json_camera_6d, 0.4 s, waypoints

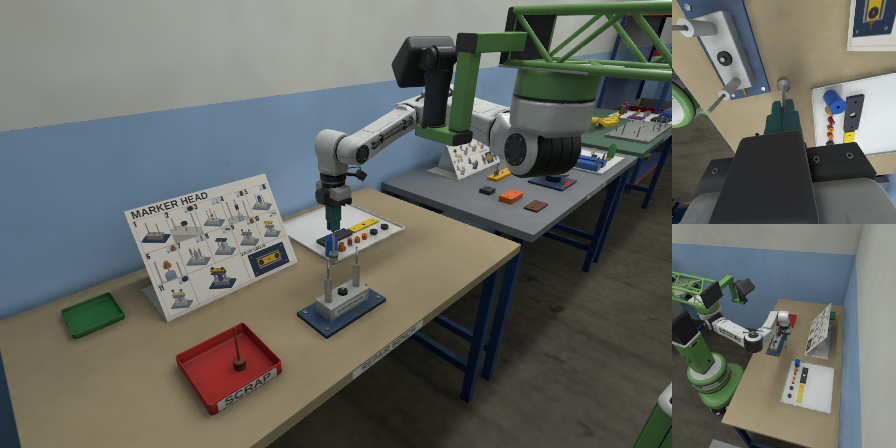R -7 4 1087, 0 89 45, -66 -34 67, 5. Base. Camera 1484, 0 -89 -45
{"arm": {"position": [-0.007, 0.004, 1.087], "rotation": [-0.754, 0.299, -0.584, -0.656, -0.340, 0.674], "gripper": 0.005}, "base": [0.000, 0.000, 0.000]}

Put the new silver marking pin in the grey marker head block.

{"arm": {"position": [0.002, 0.039, 1.019], "rotation": [-0.746, 0.304, -0.593, -0.666, -0.336, 0.666], "gripper": 0.000}, "base": [0.000, 0.000, 0.000]}
